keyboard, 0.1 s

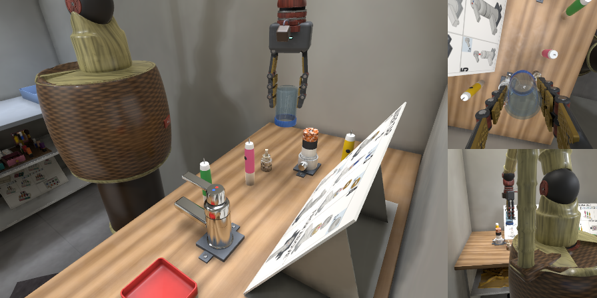R 148 229 671, -1 100 0, -94 -1 35, 54. Base. Camera 477, -3 48 88, 100 6 0

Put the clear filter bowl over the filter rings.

> d14 w7 q4 x6
